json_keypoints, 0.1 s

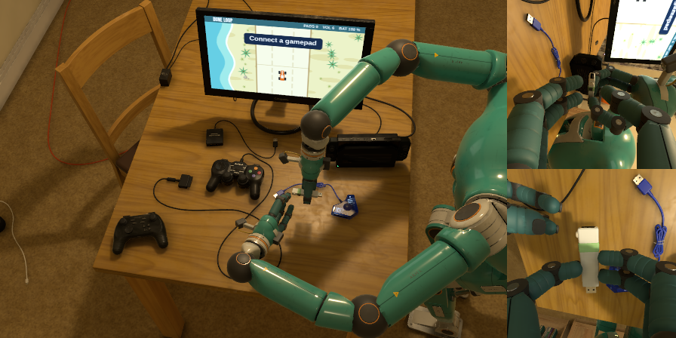R 508 218 875, -2 23 -97, 23 -95 -23, 15, tips 0 -18 129, 12 14 130, -12 14 130. L 549 273 892, -10 -97 -24, 2 -24 97, 20, tips 0 20 145, 12 -18 147, -12 -18 147. Base. Camera 292 927 2097, 26 -50 -83, -92 -38 -6
{"right": {"points": [510.6, 190.6, 991.9, 503.6, 234.6, 879.1, 511.8, 201.1, 871.1], "thumb": [0.0, -18.2, 129.2], "index": [11.5, 14.4, 130.2], "middle": [-11.5, 14.1, 130.2]}, "left": {"points": [560.3, 388.9, 920.9, 549.0, 268.1, 912.0, 548.1, 277.8, 872.9], "thumb": [0.0, 19.5, 145.4], "index": [11.5, -17.9, 146.6], "middle": [-11.5, -17.9, 146.6]}, "base": [0.0, 0.0, 0.000]}

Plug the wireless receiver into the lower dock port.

{"right": {"points": [513.4, 187.9, 995.7, 508.7, 225.9, 881.5, 513.0, 206.3, 876.7], "thumb": [0.0, -16.1, 127.9], "index": [11.5, 11.7, 129.1], "middle": [-11.5, 11.3, 129.2]}, "left": {"points": [558.5, 380.5, 919.0, 547.5, 259.6, 910.0, 546.5, 269.4, 870.8], "thumb": [0.0, 19.6, 145.8], "index": [11.5, -18.0, 146.4], "middle": [-11.5, -18.1, 146.4]}, "base": [0.0, 0.1, 0.000]}
